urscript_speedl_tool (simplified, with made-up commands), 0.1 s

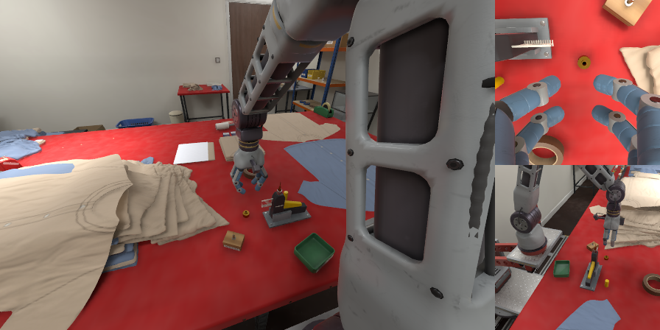R 4 386 452, 0 100 1, -96 0 -28, 33, tips 19 -24 146, 18 24 146, -18 23 146, -18 -23 146. Base. Camera 527, 0 55 83, 100 0 0

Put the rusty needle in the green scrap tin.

speedl(in_tool([0.082, -0.113, -0.167, 0.00, 0.00, 0.00]), a=5)
rq_move(190)
set_thumb([0.000, 0.000, 0.000])
set_index([0.000, 0.000, 0.000])
set_middle([0.000, 0.000, 0.000])
set_ring([0.000, 0.000, 0.000])
set_base([0.000, 0.000, 0.00])
